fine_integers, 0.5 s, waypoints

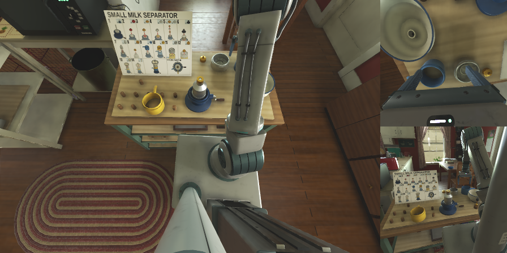R 593 -84 160, -1 0 -100, 8 100 0, 110. Base. Head 3 69. Camera -21 153 678, 36 2 -93, 5 -100 0
59334,-8358,16042,-1310,-31265,50,10968,0,0,0,529,12012

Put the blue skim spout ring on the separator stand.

63697,-13023,12455,10560,-29526,115,11000,0,1,-1,527,12010
